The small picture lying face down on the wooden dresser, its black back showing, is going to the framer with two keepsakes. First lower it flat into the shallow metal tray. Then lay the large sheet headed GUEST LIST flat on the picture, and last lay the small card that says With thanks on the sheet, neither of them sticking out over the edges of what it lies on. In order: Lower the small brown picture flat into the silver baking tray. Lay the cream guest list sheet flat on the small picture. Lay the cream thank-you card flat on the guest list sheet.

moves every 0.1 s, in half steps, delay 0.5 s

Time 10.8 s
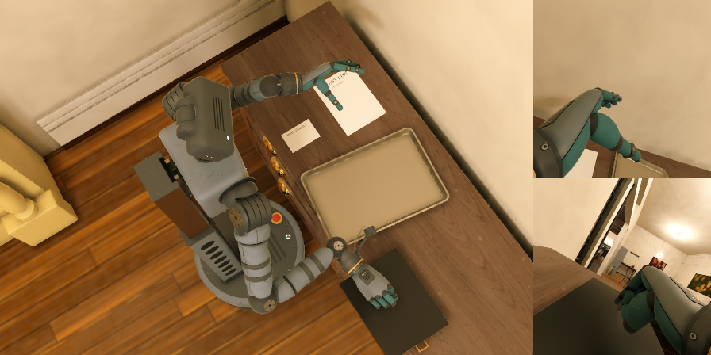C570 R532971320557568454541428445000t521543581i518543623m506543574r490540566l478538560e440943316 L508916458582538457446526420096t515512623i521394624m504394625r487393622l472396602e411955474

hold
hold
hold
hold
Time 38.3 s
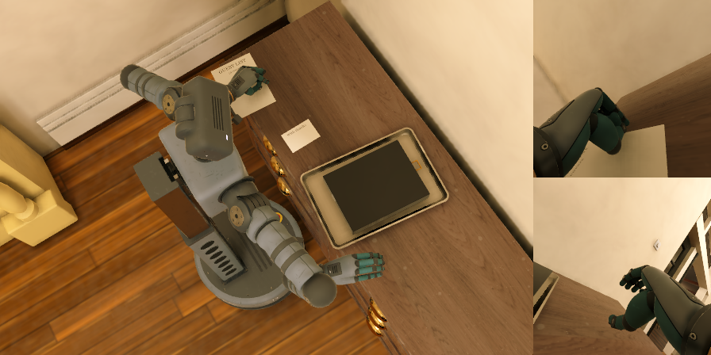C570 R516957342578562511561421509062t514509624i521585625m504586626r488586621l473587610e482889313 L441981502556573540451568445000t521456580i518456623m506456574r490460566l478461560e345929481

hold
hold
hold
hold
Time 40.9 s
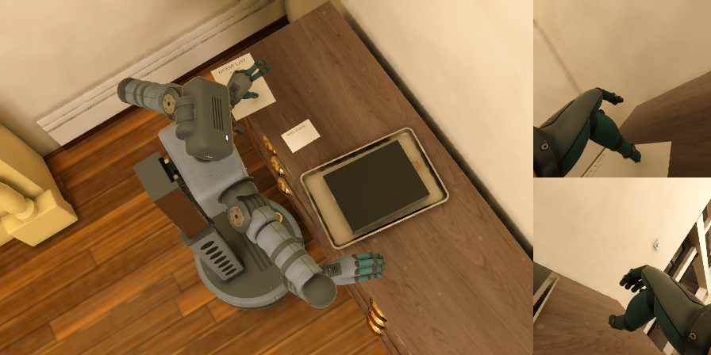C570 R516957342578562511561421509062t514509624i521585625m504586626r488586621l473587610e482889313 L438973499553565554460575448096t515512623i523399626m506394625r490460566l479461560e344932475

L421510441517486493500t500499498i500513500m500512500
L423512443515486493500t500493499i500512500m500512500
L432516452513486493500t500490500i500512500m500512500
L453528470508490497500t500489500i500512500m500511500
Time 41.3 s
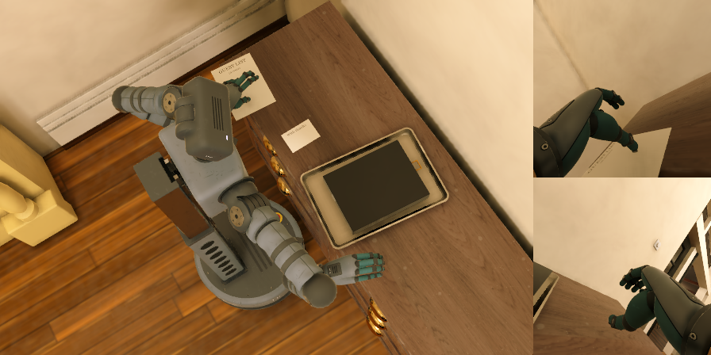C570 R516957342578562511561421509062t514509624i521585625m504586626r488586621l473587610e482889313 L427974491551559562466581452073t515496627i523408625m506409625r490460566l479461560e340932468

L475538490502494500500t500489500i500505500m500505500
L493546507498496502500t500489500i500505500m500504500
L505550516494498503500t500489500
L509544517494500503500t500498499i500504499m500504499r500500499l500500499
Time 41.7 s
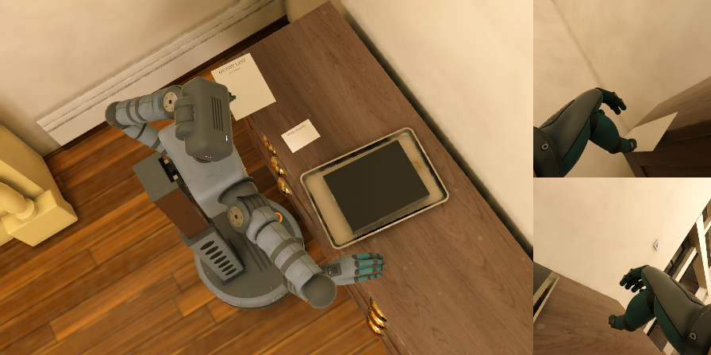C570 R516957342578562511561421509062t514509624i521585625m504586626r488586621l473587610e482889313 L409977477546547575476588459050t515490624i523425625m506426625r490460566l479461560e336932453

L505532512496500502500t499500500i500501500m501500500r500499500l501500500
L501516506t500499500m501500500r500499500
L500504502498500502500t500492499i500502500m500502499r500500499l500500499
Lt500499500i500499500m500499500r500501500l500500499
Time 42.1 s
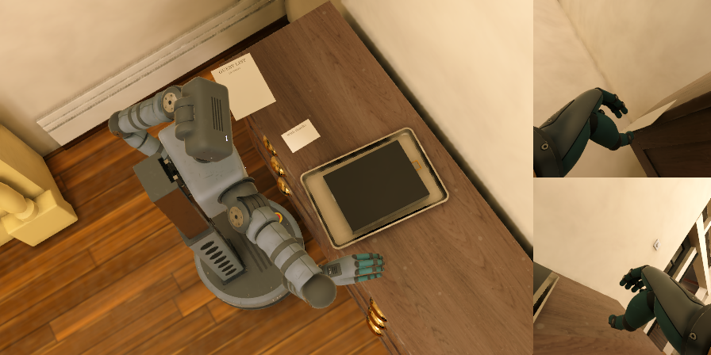C570 R516957342578562511561421509062t514509624i521585625m504586626r488586621l473587610e482889313 L406986477544548576477588458030t515477625i523433625m506433625r490460566l479461560e339937450

Lt500499500m500499500l500500501
L502500504r500500501l500500501
L509500517
L513500529
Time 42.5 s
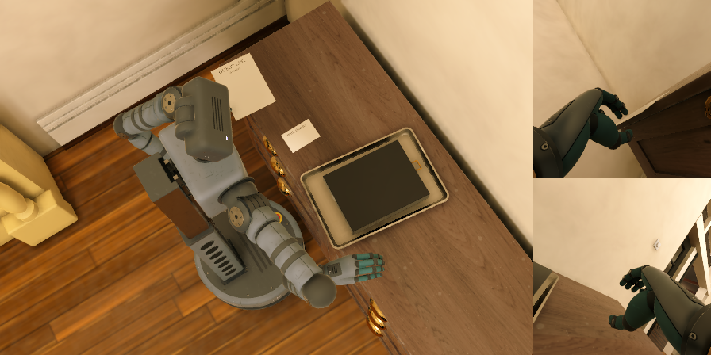C570 R516957342578562511561421509062t514509624i521585625m504586626r488586621l473587610e482889313 L407990478543549575476587457027t515476624i523434625m507434625r490459566l479461560e341939450

L517500532
L517500530
L512500525
L509500517
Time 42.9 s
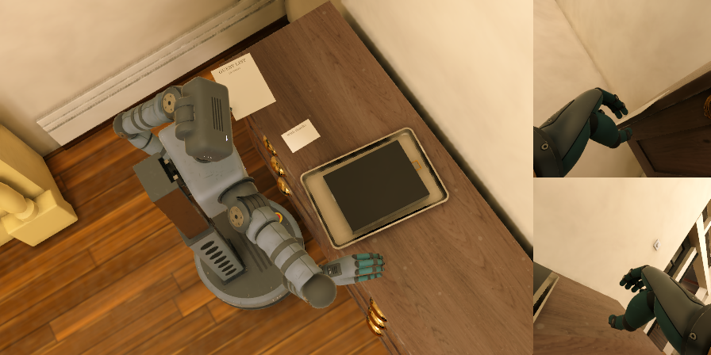C570 R516957342578562511561421509062t514509624i521585625m504586626r488586621l473587610e482889313 L408990480543550575475587456026t515474624i523433625m507433625r490460566l478461560e341939451

L503500508
hold
Lt500499500i500501500
Lt500495500i500504500m500504500
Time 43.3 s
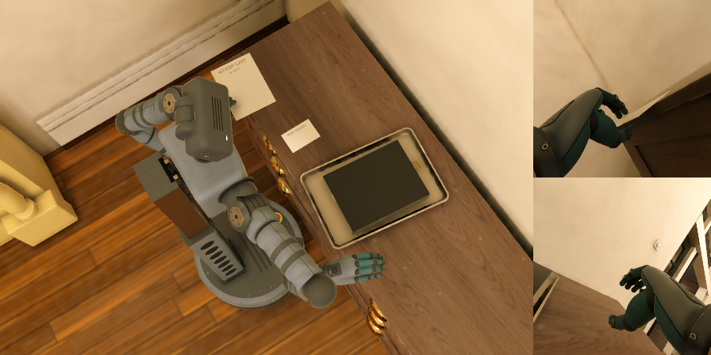C570 R516957342578562511561421509062t514509624i521585625m504586626r488586621l473587610e482889313 L411990486543550575475587456026t515474624i523433625m507433625r490460566l478461560e342940454

hold
Lt500495500i500505500m500504500
Lt500496500i500505500m500504500
Lt500496500i500505500m500504500
Lt500496500i500505500m500504500
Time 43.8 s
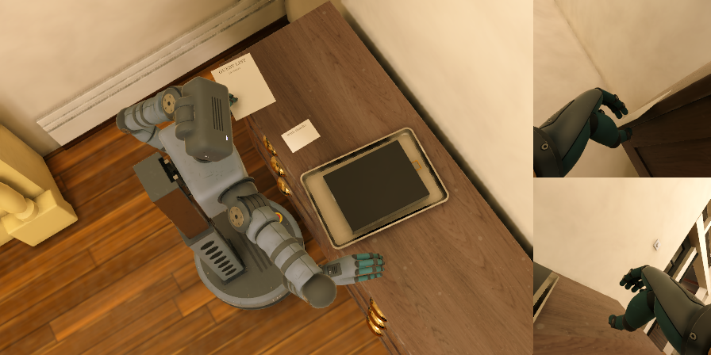C570 R516957342578562511561421509062t514509624i521585625m504586626r488586621l473587610e482889313 L412990487543550575475587456023t515472624i523434625m507434625r490460566l478461560e342940454

Lt500496500i500505500m500505500
Lt500496500i500505500m500505500
Lt500496500i500505500m500505500
Lt499500500i500501500m500505500
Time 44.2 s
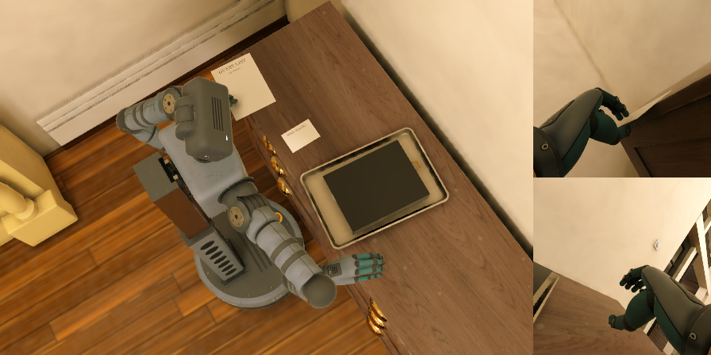C570 R516957342578562511561421509062t514509624i521585625m504586626r488586621l473587610e482889313 L412990487543550575475587456012t515467624i523440625m507439625r490460566l478461560e342940454

Lt500496499i500502499m500501499
Lt501490497i499505498m499503498r500500498l501500498
Lt502484494i499507497m499505496r500500497
Li498507497m499506497r500500497l501500497
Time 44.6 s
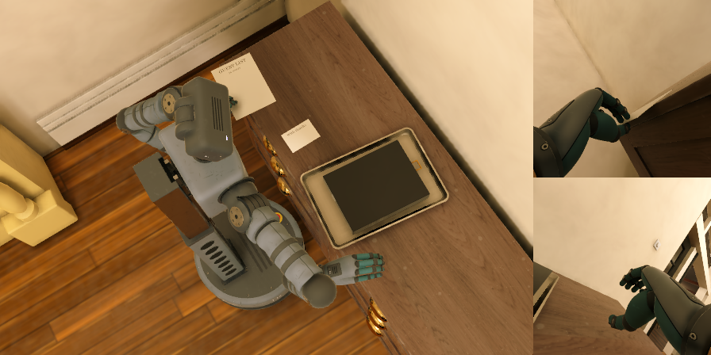C570 R516957342578562511561421509062t514509624i521585625m504586626r488586621l473587610e482889313 L412990487543550575475587456004t515463625i524445626m507444625r490460566l478461560e342940454

Lt501488495m500507496r500500497
Lt501489496i498508497r500500497l501500497
Lr500500497
Li499507497m499507497r500500497l500500498
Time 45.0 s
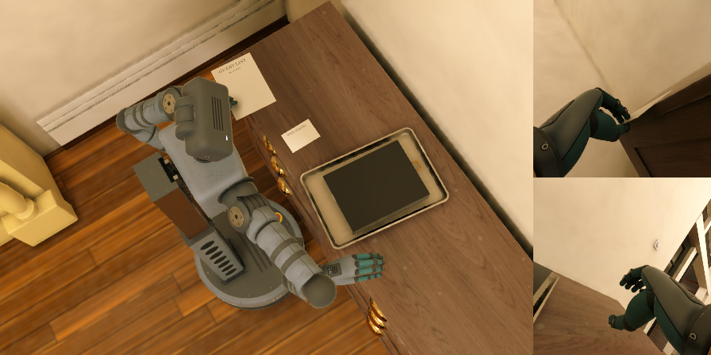C570 R516957342578562511561421509062t514509624i521585625m504586626r488586621l473587610e482889313 L412990487543550575476587457001t515461624i524446626m506445625r490460565l479461558e342940454

Lr500500497l500500498
L500494502500500500500
L500482504i498507498r500499498l500499498
L499462506502500498500
L501446508506500497500
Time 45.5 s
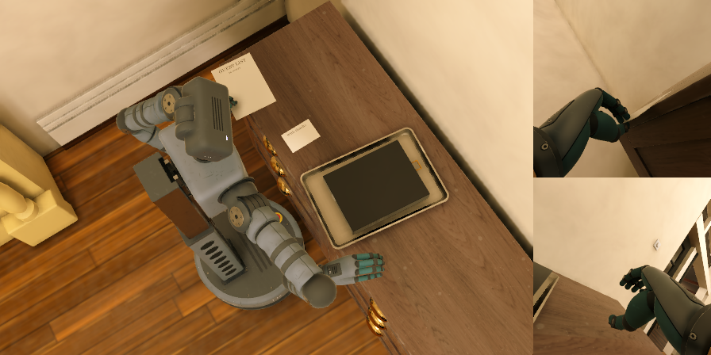C570 R516957342578562511561421509062t514509624i521585625m504586626r488586621l473587610e482889313 L412990487543549575476587457000t515461623i524446625m507445625r490460560l479461555e342940454

L505430512509500495500t502489496r500499499l500499499
L507418515509500495500t502490497i499505498
L509412517509500495500t502494498i499503498m500504498r499499499l500499499
L511410517511500493500t502493498i499504498r499499499l500499499
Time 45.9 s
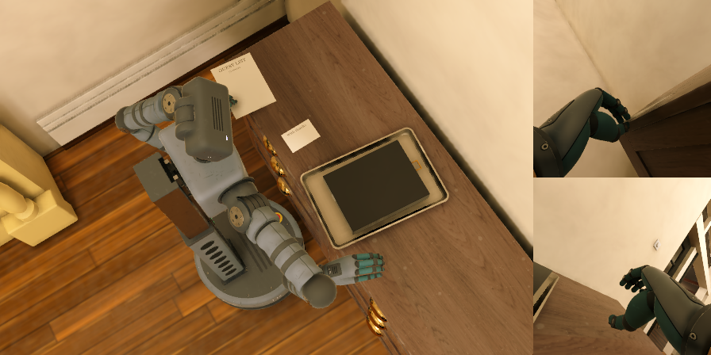C570 R516957342578562511561421509062t514509624i521585625m504586626r488586621l473587610e482889313 L412986487544548576476588458000t515460623i524447625m506446624r490460558l479460552e340938455

L519422508513504493500t501492497i498506498m499505498
L531440493510512495500t501491497r500498499
L547464472506520497500t501492497
L560484453502526498500t501495499i499505498m500504498
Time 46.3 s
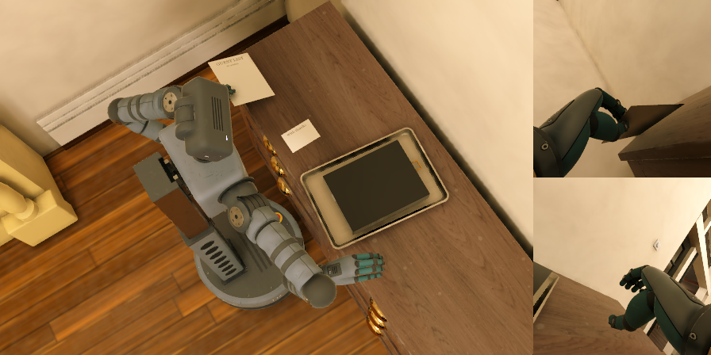C570 R516957342578562511561421509062t514509624i521585625m504586626r488586621l473587610e482889313 L414968490545542579479591463000t515459623i524447625m506446624r490459557l478459551e337930460

L569494444500530500500
L571498442500534500500t501493498i499506498
L572502440500534500500t502491497m500505498
L570502440500534502500t502490496i499507497m500506497
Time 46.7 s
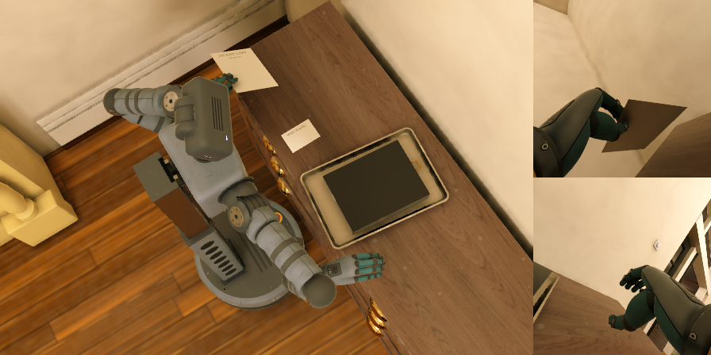C570 R516956342578562511561421509062t514509624i521585625m504586626r488586621l473587610e482889313 L421954488553535577480594471000t515458623i523447625m506447625r490457556l478458551e336928464

L572500440500534502500
L574500440498534500500i499508497m499507497
L574502440498534500500t501490497
L573502442498534502500
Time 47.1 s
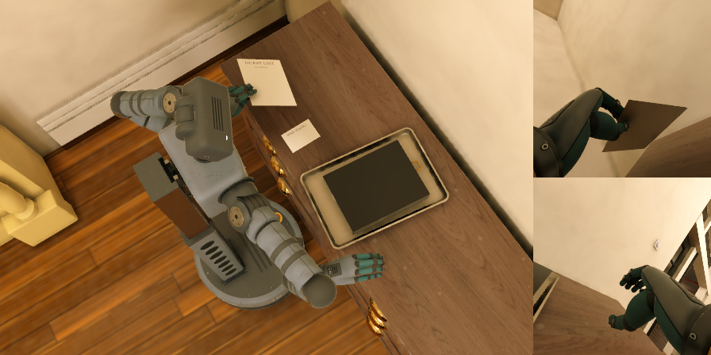C570 R516957342578562511561421509062t514509624i521585625m504586626r488586621l473587610e482889313 L437954475569535563473594477000t515459623i523447625m506447625r490457556l478458551e340935464

L573502444500534502500
L575502443500534502500
L575502443498534502500
L573500442498534502500
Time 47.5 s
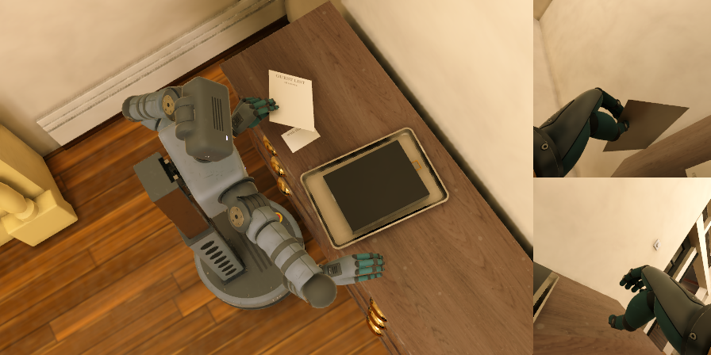C570 R516957342578562511561421509062t514509624i521585625m504586626r488586621l473587610e482889313 L454953461582536545468593484000t515459623i524448625m506447625r490457556l478458551e348943464

L573498442498534502500
L573496442498536502500e567534492
L573492442500536502500e571530490
L571486442500536502500
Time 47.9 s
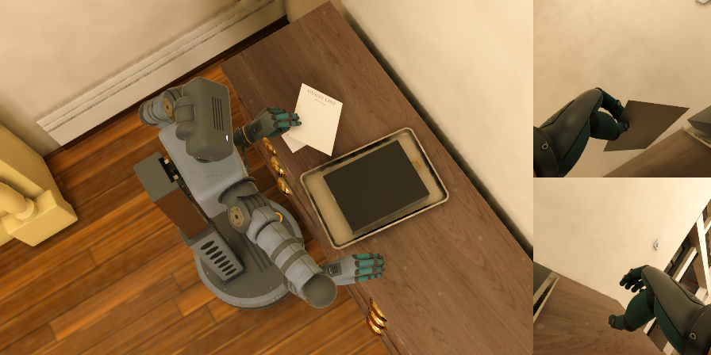C570 R516957342578562511561421509062t514509624i521585625m504586626r488586621l473587610e482889313 L469953449589537526464593491000t515459624i524448625m506447625r490457556l478458551e355950464

L572482440498536502500
L572482440498536502500e581522465
L570480440498536502500e579518443
L568480440500534502500e588508460
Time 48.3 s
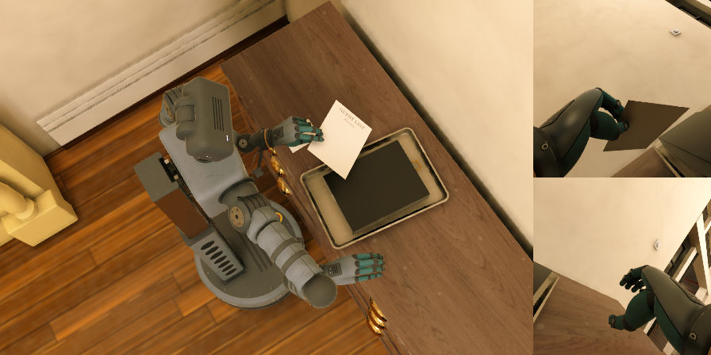C570 R516957342578562511561421509062t514509624i521585625m504586626r488586621l473587610e482889313 L488952434592538500462592502000t515459624i524448625m506447625r490457556l478458551e373959462

L559482449500530502500
L548488460498524502500
L528492476498516502500
Lt501491497
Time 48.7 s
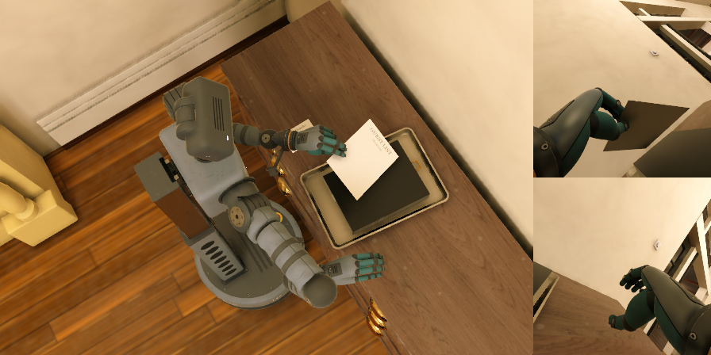C570 R516957342578562511561421509062t514509624i521585625m504586626r488586621l473587610e482889313 L504948420588540475462592512000t515459624i524448625m506447625r490457556l478458551e390964455

L498498498t501494498i498505498m500504497
L496500500
hold
hold
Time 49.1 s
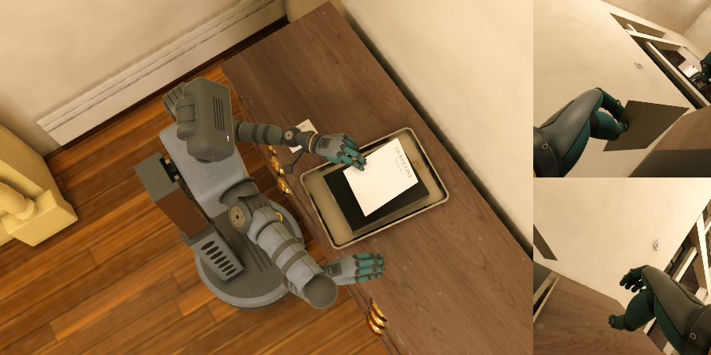C570 R516957342578562511561421509062t514509624i521585625m504586626r488586621l473587610e482889313 L514946410582540460464591518000t515459624i524448625m506447625r490457556l478458551e405962455

L500514500e501502494
L500530500e494506475
L494540501502500502500e487506471
L486544505503500506500e480504480
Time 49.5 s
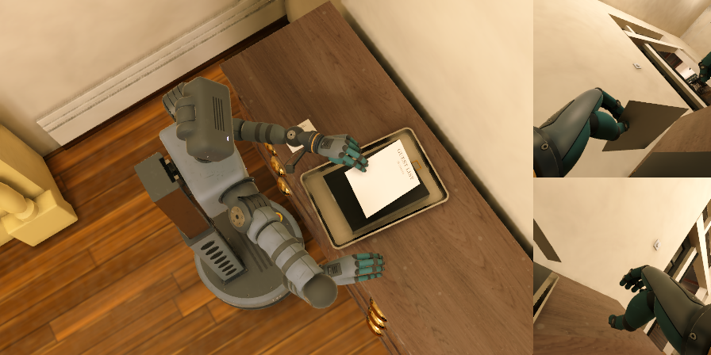C570 R516957342578562511561421509062t514509624i521585625m504586626r488586621l473587610e482889313 L514946410582541459464591518000t515459624i524448625m506447624r490457556l478458551e406962455

L481544510503500508500
L479540510505500509500
L483536509505500509500
L487530507503500506500
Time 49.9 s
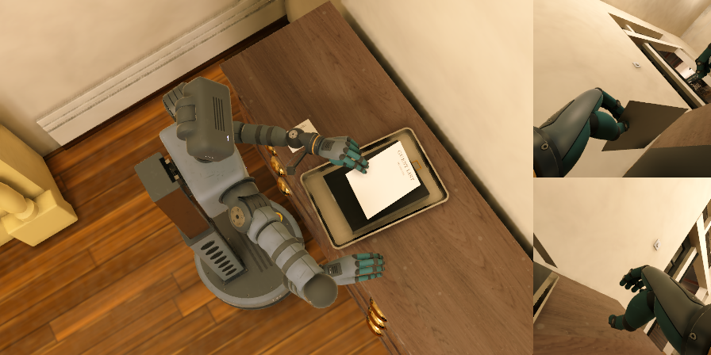C570 R516957342578562511561421509062t514509624i521585625m504586626r488586621l473587610e482889313 L515950410582541459463591518000t515459624i523448625m506447624r490457556l478458551e405963453

L490528505503500506500
L490528503503500506500
L492528503503500506500
L491528505503500506500
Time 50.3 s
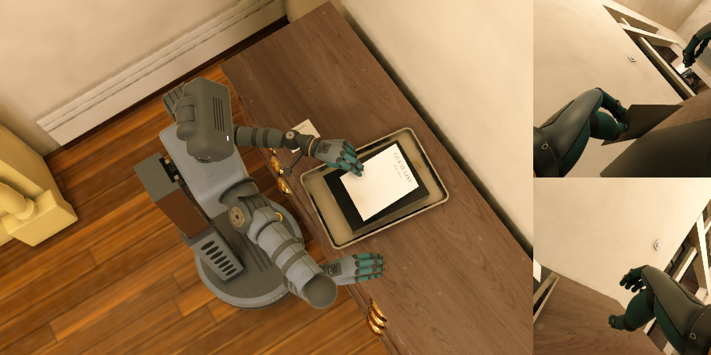C570 R516957342578562511561421509062t514509624i521585625m504586626r488586621l473587610e482889313 L511960412579547461458588521000t515460624i523448625m506447624r490457556l478458551e400964451

L491524505501500506500
L492518503502500504500
hold
hold
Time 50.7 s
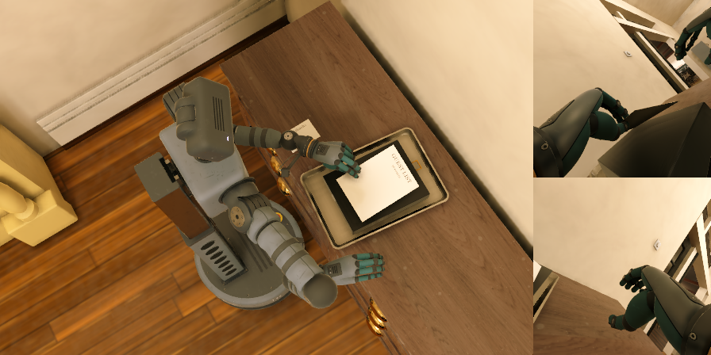C570 R516957342578562511561421509062t514509624i521585625m504586626r488586621l473587610e482889313 L509967413576552462453585524000t515460624i523448625m506447624r490457556l478458551e398964453

hold
L498502500t501495499i499502499m500502500
Lt500501500i500500501m500501500
Li500499500m500499500
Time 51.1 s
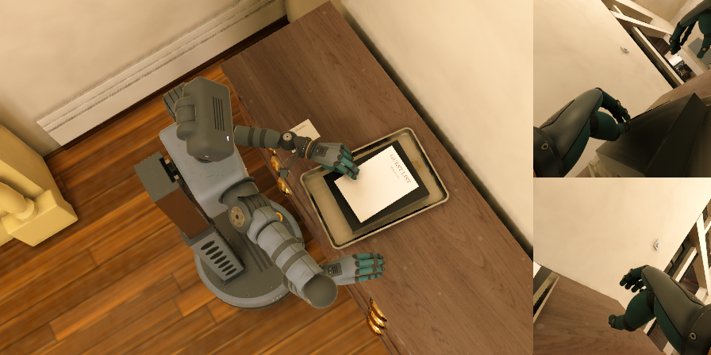C570 R516957342578562511561421509062t514509624i521585625m504586626r488586621l473587610e482889313 L508971413575555463451583525000t515461624i523448625m506447624r490457556l478458551e397964453

Lt500501500i500499500m500498500
Lt500501500i500497499m500497500
Lt500502500i500496500m500497500
Lt500508500i500489500m500491500r500502504l500501503
Lt500510500i500488500m500490501
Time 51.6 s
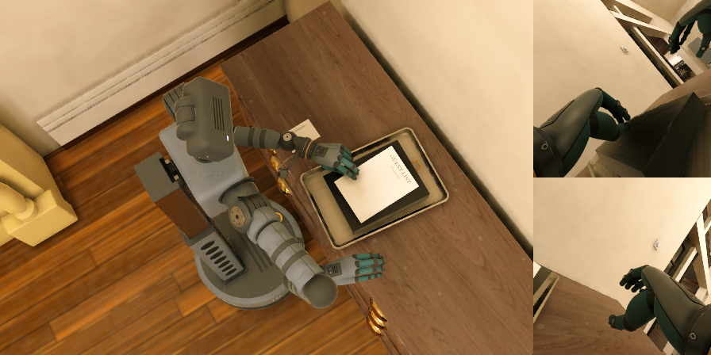C570 R516957342578562511561421509062t514509624i521585625m504586626r488586621l473587610e482889313 L508971413575555463451583525001t515463625i523447626m506446625r490457556l478458551e397964453

Lm500491501r500502507l501502506
Lr500500504l500501503
Lr500500504l500500503
Lr500500502l500500502
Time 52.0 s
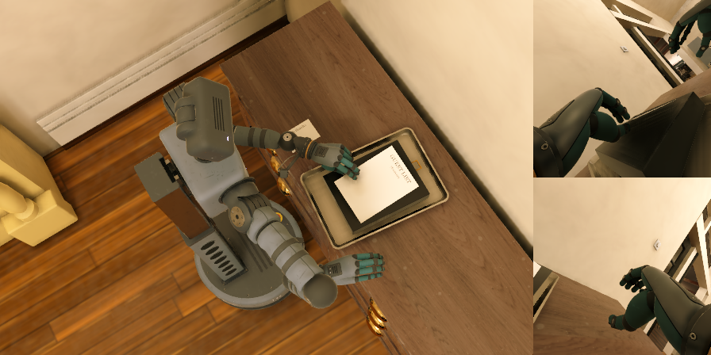C570 R516957342578562511561421509062t514509624i521585625m504586626r488586621l473587610e482889313 L508971413575555463450583525009t515466625i523442625m506442624r490457556l478458551e397964453

L494498503r500500502
L487498507r500500502
L479500508l501500501
L473500512r500501501
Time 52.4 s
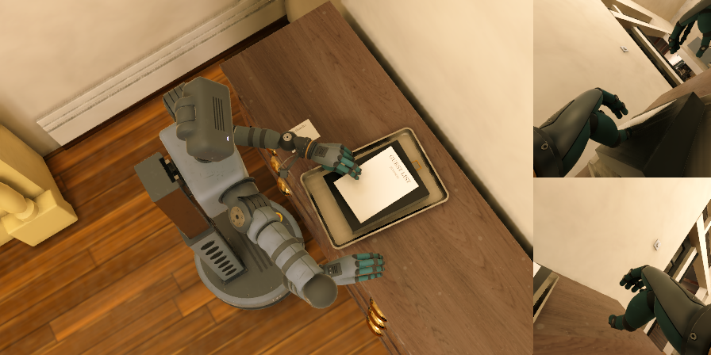C570 R516957342578562511561421509062t514509624i521585625m504586626r488586621l473587610e482889313 L508971413575555463450583525025t515474625i523433625m506433625r490459563l478460556e397964453

L471498513r500501501
L470494515l500501501
L469486515
L466472517e476488548
L458460520e473482560
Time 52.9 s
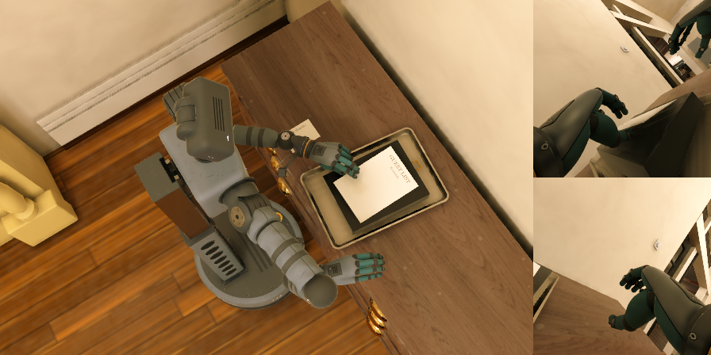C570 R516957342578562511561421509062t514509624i521585625m504586626r488586621l473587610e482889313 L505971414575555463450583525026t515474625i523433625m506433625r490459565l478460558e393964454

L450450524e460484541
L448450523e451488512
L450458522e452490500
L464470517e466492501
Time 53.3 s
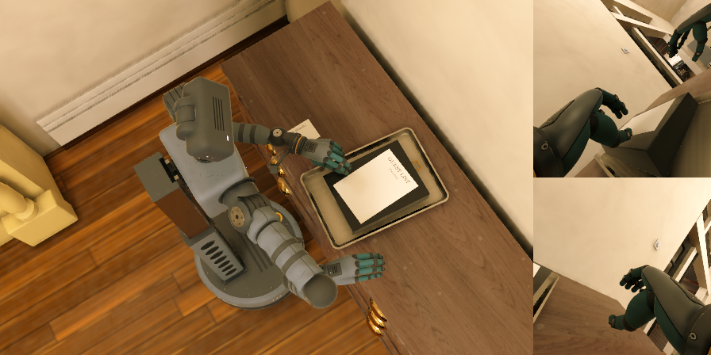C570 R516957342578562511561421509062t514509624i521585625m504586626r488586621l473587610e482889313 L499970417575555463450583525026t515474625i523433625m506433625r490460566l479461559e389963458

L483486509e486496501
Le498500500
hold
hold
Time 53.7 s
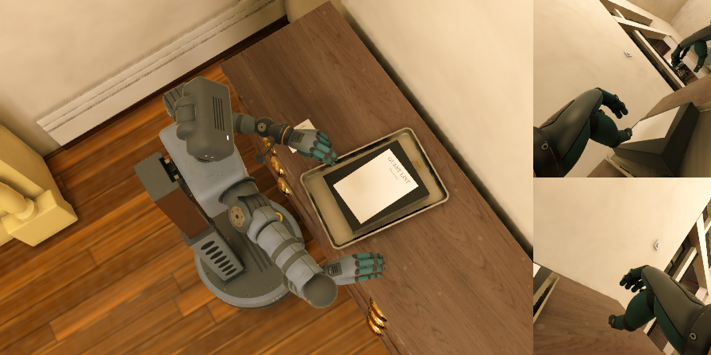C570 R516957342578562511561421509062t514509624i521585625m504586626r488586621l473587610e482889313 L490960422575555463451583525026t515474625i523433625m506433625r490460566l478461559e380960466

L498500500t505498500i501495501m500499500
Lt528485497i502477501m500488503r500500505l501500501
Lt547466485i503448491m500456502r499493532l500501513
Lt546449469i502439479m499437492r494453553l492478540
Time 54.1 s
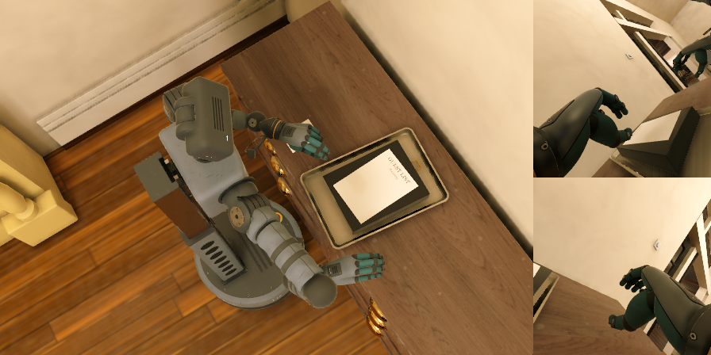C570 R516957342578562511561421509062t514509624i521585625m504586626r488586621l473587610e482889313 L485956424575555463450583525026t515474625i523433625m506433625r490460566l478461559e375958466

Lt521442457i501452475m498432475r493408534l482437538
Lt496453462i500474480r494408502l479422513
Lt488472477i500489490r496444482l487440489
Lt492491494i499499500m499496496l497479489
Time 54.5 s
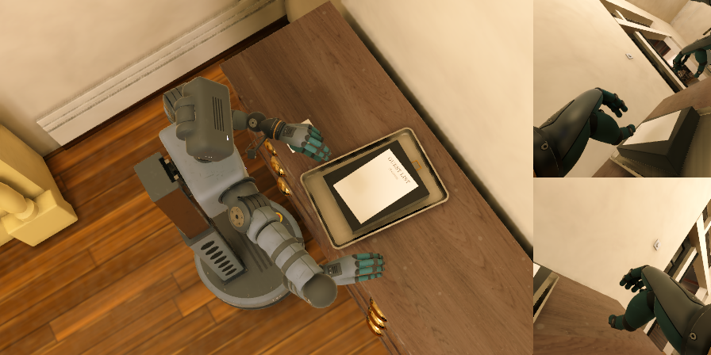C570 R516957342578562511561421509062t514509624i521585625m504586626r488586621l473587610e482889313 L485956424575555463450583525033t542461622i525408626m507417629r489461576l479462563e375958466

Lt498506506i493522518m499522515r500505504l500495496
Lt494521513i490555529m499569519r502543517l503519511
Lt484534512i493579522m501599486r505586498l511559507
Lt471543502i497569507m502580457r507586461l517575479
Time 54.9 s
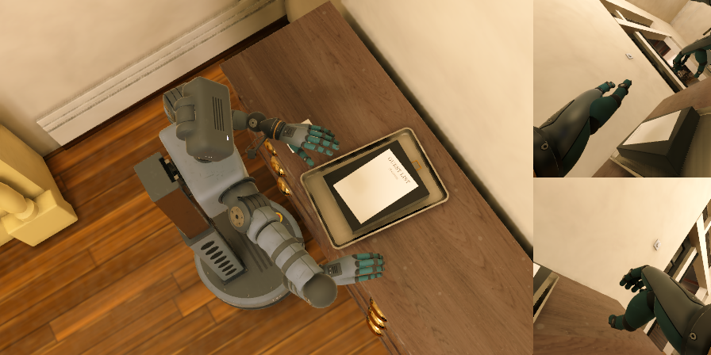C570 R516957342578562511561421509062t514509624i521585625m504586626r488586621l473587610e482889313 L485956424575555463451583525030t562400576i526359600m505350605r483364606l459387594e375958466

Lt470539493m502538456r505552451l514555461
Lt479526493i500513498l509520462
Lt491510497i500502499r500502490l503502483
Lt498502499i500502500m500500495r500501494l501500493
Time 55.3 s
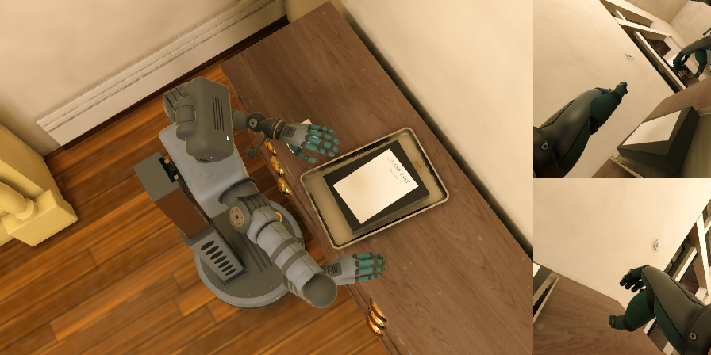C570 R516957342578562511561421509062t514509624i521585625m504586626r488586621l473587610e482889313 L485956424575555463451583525000t552416588i517409628m504419623r485408620l464407603e375958466

L497506510500496502500t498502499i501504499r500500495
L495518528497490506500
L494530548497484512500
L492534564497476516500
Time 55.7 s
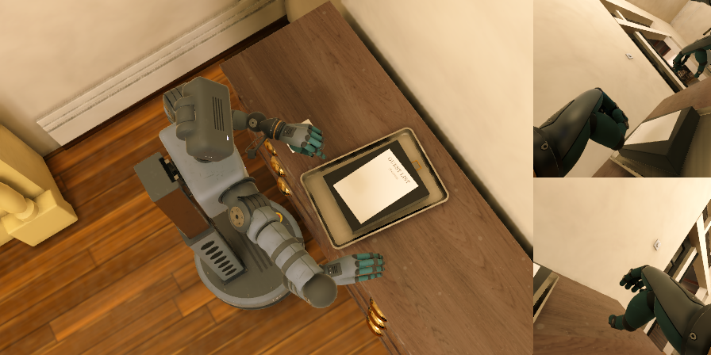C570 R516957342578562511561421509062t514509624i521585625m504586626r488586621l473587610e482889313 L485956424575555463451583525000t523454582i517448626m506457579r490460571l478462562e375958466

L489530573497472516500
L487520577496472518500e477502446
L487518579496470518500e487504443
L487524577496470518500e495506445
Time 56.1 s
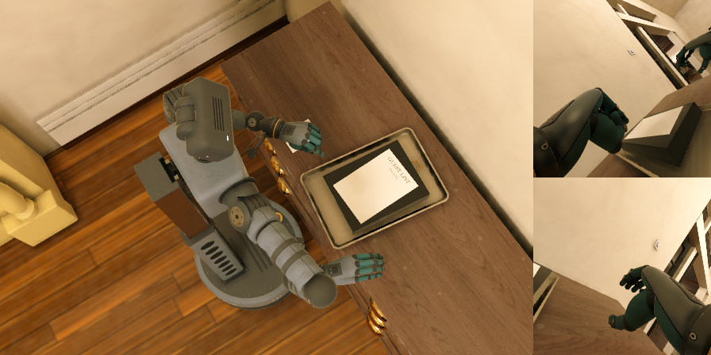C570 R516957342578562511561421509062t514509624i521585625m504586626r488586621l473587610e482889313 L485960430574559468445581520000t522456581i518452625m506456575r490460567l478462559e372958465

L488538569496474518500
L489552559497478516500
L492558549497482512500
L495552538497486508500
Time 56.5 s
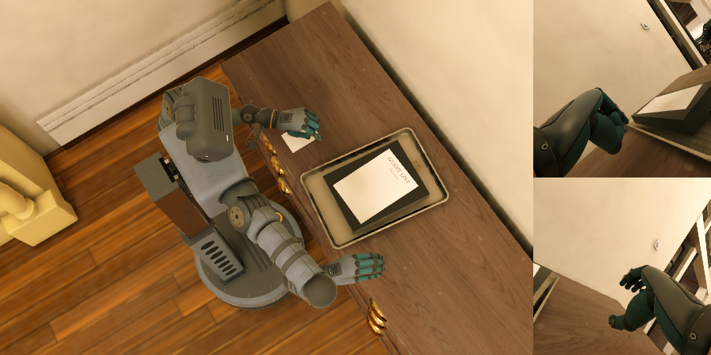C570 R516957342578562511561421509062t514509624i521585625m504586626r488586621l473587610e482889313 L483966447572567481432573505000t521456581i518452625m506456575r490460567l478462559e367959454

L496536524500490504500
hold
L496502502
hold
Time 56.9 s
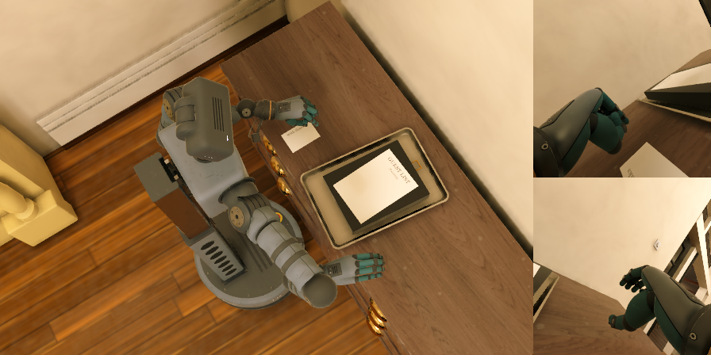C570 R516957342578562511561421509062t514509624i521585625m504586626r488586621l473587610e482889313 L481976461566575491424565490000t521456581i518452625m506456575r490460567l478462559e367959448

hold
hold
L498514502e499498514
L498526502e496496524
